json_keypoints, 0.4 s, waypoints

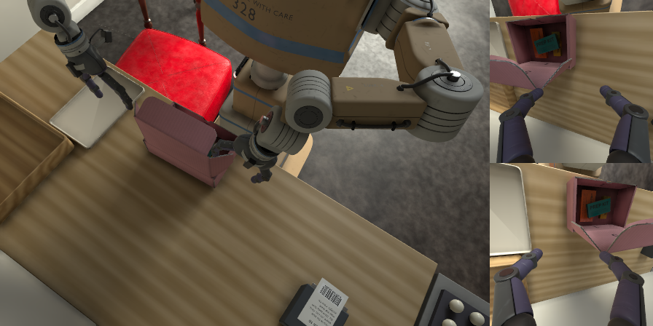R 422 -246 224, 6 32 -94, 3 95 32, 92, tips 0 -55 146, 0 54 146. L 427 99 225, 5 -32 -95, -1 95 -32, 92, tips 0 54 146, 0 -54 147. Base. Camera 698 216 945, -37 -13 -92, -48 88 6
{"right": {"points": [414.8, -284.4, 337.3, 420.1, -298.7, 205.8, 423.8, -192.8, 242.1], "thumb": [0.0, -54.9, 146.1], "index": [0.0, 53.7, 146.3]}, "left": {"points": [420.4, 137.0, 338.4, 425.9, 151.7, 207.0, 427.2, 45.9, 242.6], "thumb": [0.0, 54.3, 146.2], "index": [0.0, -53.9, 146.6]}, "base": [0.0, 0.0, 0.000]}

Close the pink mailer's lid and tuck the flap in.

{"right": {"points": [444.4, -278.6, 325.2, 417.7, -281.0, 195.2, 464.1, -184.9, 233.3], "thumb": [0.0, -54.9, 145.5], "index": [0.0, 54.5, 146.9]}, "left": {"points": [450.3, 130.9, 326.4, 423.7, 134.2, 196.6, 467.7, 37.3, 234.2], "thumb": [0.0, 54.3, 146.1], "index": [0.0, -54.2, 146.6]}, "base": [0.1, 0.3, 0.000]}
